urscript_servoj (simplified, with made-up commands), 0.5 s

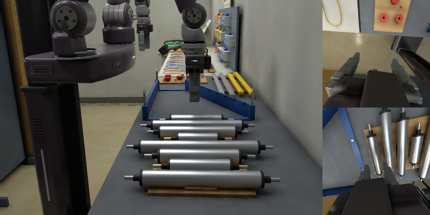R joints -5 24 22 112 0 23 -1, 397 -156 99, 0 0 -100, 12 -99 0, 40. L joints 89 17 18 108 0 37 -89, 68 547 170, 0 0 -100, 0 -100 0, 94. Torso joints 703. Base. Camera 489 -1042 325, -20 94 -28, 98 20 -3
right: servoj([-0.0949, 0.4140, 0.3792, 1.9488, -0.0034, 0.4012, -0.0225])
right: rq_move(147)
left: servoj([1.5495, 0.2958, 0.3160, 1.8788, -0.0007, 0.6521, -1.5491])
left: rq_move(0)
set_torso([0.703])
set_base([0.000, 0.000, 0.0000])

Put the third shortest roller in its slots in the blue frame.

right: servoj([-0.0969, 0.4825, 0.4079, 1.9111, -0.0038, 0.3418, -0.0200])
set_base([0.000, 0.000, 0.0002])
